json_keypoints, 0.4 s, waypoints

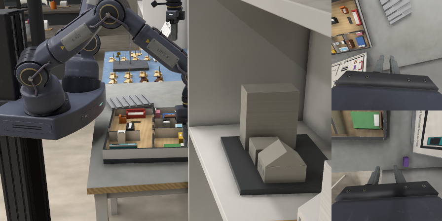R 591 -169 108, 2 -7 -100, 93 37 0, 38. L 388 431 335, 0 0 -100, 0 100 0, 16. Base. Camera 867 -1549 709, -24 91 -33, 97 25 -2
{"right": {"points": [588.3, -160.6, 227.5, 564.1, -179.4, 107.9, 617.9, -158.2, 107.6]}, "left": {"points": [388.1, 431.4, 455.4, 387.6, 449.2, 335.3, 387.7, 413.1, 335.4]}, "base": [0.0, 0.0, 0.000]}

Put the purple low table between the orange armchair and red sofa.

{"right": {"points": [650.6, -145.9, 174.5, 626.9, -164.6, 54.9, 680.7, -143.4, 54.8]}, "left": {"points": [388.2, 431.5, 455.3, 387.6, 449.3, 335.3, 387.6, 413.2, 335.3]}}
